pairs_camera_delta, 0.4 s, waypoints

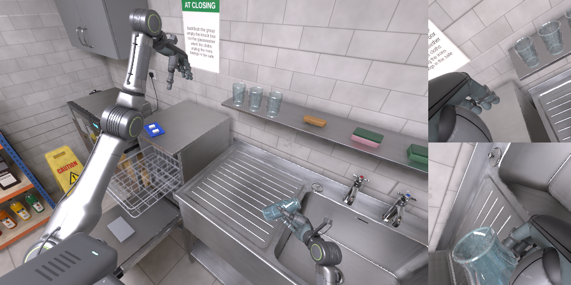R 315 302 907, -66 -42 62, 57 25 78, 63, tips 17 16 148, 24 97 149, 4 96 149, -15 95 144, -33 93 130. L -142 -256 824, 1 81 59, -49 52 -70, 114, tips 18 13 147, 25 -124 148, 5 -124 149, -15 -125 145, -33 -123 122. Camera 913, -1 -81 -59

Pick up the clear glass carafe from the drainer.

R: position x=+56 y=+47 z=-59 rotation rx=-2.4 ry=-4.7 rz=+18.0 grip=-14 thumb thumb_x=+2 thumb_y=+30 thumb_z=-5 index index_x=+0 index_y=-16 index_z=-2 middle middle_x=+1 middle_y=-11 middle_z=-2 ring ring_x=+0 ring_y=-4 ring_z=+0 little little_x=+0 little_y=+1 little_z=+0 | L: position x=+0 y=+0 z=+0 rotation rx=+0.1 ry=+0.0 rz=-0.1
